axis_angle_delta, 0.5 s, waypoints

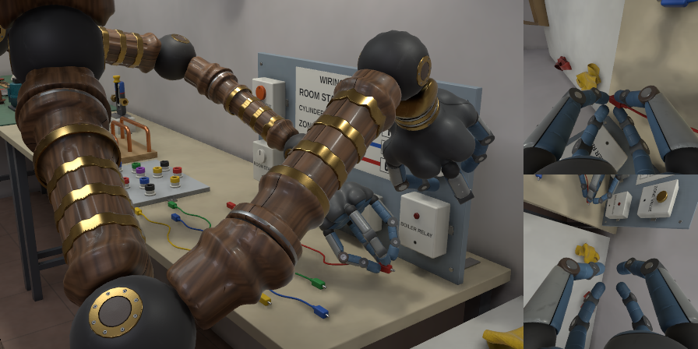R 567 -522 344, 72 24 -66, 66 -54 53, 37, tips 0 -28 179, 28 0 178, 0 28 178, -28 0 178. L 686 -285 79, 17 -73 -66, -79 29 -53, 21, tips 0 22 178, 18 0 177, 0 -18 177, -21 -1 178. Base. Camera -176 -1100 632, 54 78 -30, 82 -57 -1

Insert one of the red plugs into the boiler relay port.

right position: 0.0 0.1 0.1; rotation: -0.99 0.12 0.12 0.1; gripper: 3.7; index: 0.0 0.0 0.0; middle: 0.0 0.0 0.0; ring: 0.0 0.0 0.0
left position: -2.2 0.7 2.7; rotation: 0.00 -0.01 1.00 31.6; gripper: 1.9; thumb: 0.0 -0.3 -0.2; index: 0.0 0.0 0.0; middle: 0.0 0.0 0.0; ring: 0.2 0.3 -0.1
base: 0.0 0.0 0.0
